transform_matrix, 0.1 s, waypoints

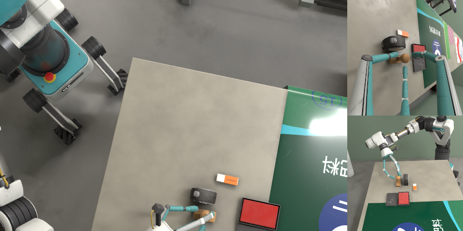R 834 -5 72, 27 68 -68, 93 -1 36, 47, tips 0 -30 199, 26 15 199, -26 15 199. Camera 729 -24 1292, -12 13 -98, 69 72 1
matrix: -0.243 0.932 0.270 0.834 0.733 -0.006 0.680 -0.005 0.635 0.363 -0.682 0.072; gripper: 0.047; thumb: 0.000 -0.030 0.199; index: 0.026 0.015 0.199; middle: -0.026 0.015 0.199

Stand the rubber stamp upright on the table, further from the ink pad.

matrix: -0.243 0.931 0.272 0.837 0.734 -0.008 0.680 0.002 0.635 0.365 -0.681 0.064; gripper: 0.038; thumb: 0.000 -0.027 0.199; index: 0.022 0.013 0.199; middle: -0.023 0.013 0.199
